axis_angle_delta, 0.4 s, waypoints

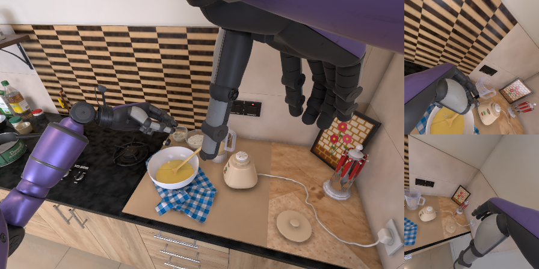R 553 99 598, 0 0 -100, 100 0 0, 168, tips 26 -19 216, 37 182 218, 7 183 219, -22 184 213, -49 181 180. L 552 613 272, 63 -66 -39, -63 -74 23, 7, tips 26 -62 218, 42 -96 220, 11 -95 220, -18 -75 98, -39 -73 89. Camera 330 -118 823, 36 70 -63, 87 -49 -5

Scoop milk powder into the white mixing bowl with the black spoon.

right position: 0.0 0.0 0.0; rotation: -0.13 -0.82 -0.55 0.1
left position: -1.5 1.5 0.1; rotation: -0.73 -0.68 0.06 17.4; gripper: 0.0; thumb: 0.3 -2.9 -0.9; index: -0.3 1.4 -0.5; middle: -0.1 1.3 -0.7; ring: -0.1 0.0 0.0; little: 0.1 0.0 0.0
